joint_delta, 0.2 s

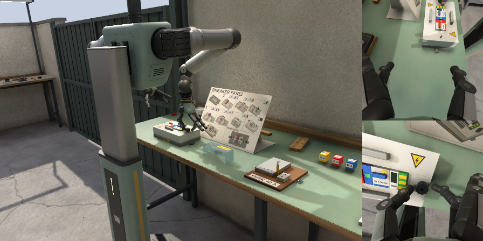R joints 92 5 -125 122 -58 -15 -82, 306 -27 88, 0 0 -100, 24 -97 0, 37, tips 0 -28 145, 23 99 133, 0 27 146, -23 102 130. L joints 73 82 -100 102 -51 34 108, 399 337 154, -2 -69 -73, -100 5 -2, 123, tips 0 71 145, 23 -103 129, 0 -70 147, -23 -102 129. Torso joints 897. Base. Camera -753 -1122 603, 65 70 -29, 72 -69 -6

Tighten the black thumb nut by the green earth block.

R525476473501534510245501t500501500i500504496m500500500r500500500 L499499499499501500499499t500500500i500501500m500500500r500500500 T501 B500500500
